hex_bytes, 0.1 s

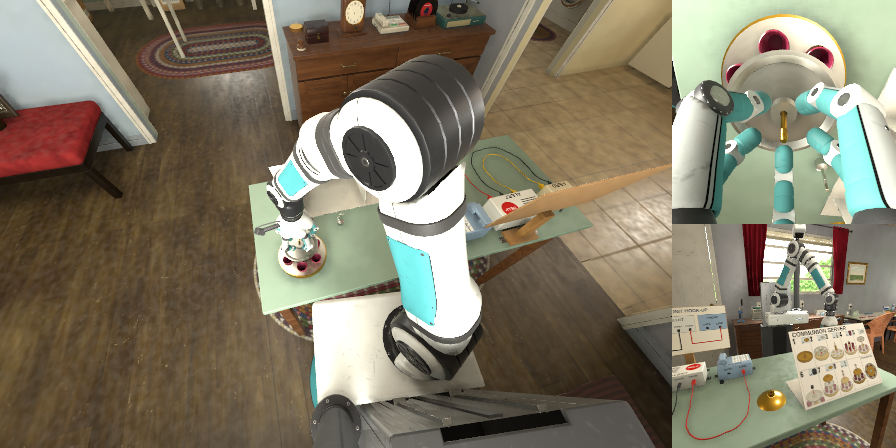R -117 708 380, 0 100 0, 51 0 86, 44, tips 0 -31 147, 28 -9 147, 17 24 146, -17 24 147, -28 -9 147. Base. Camera 836, 0 85 53, 100 0 0

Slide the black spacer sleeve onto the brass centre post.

7AF8557127F38328559958007D77FF82A7EA7FE81B8227FF7E38177FE7D97EB7FF800800800
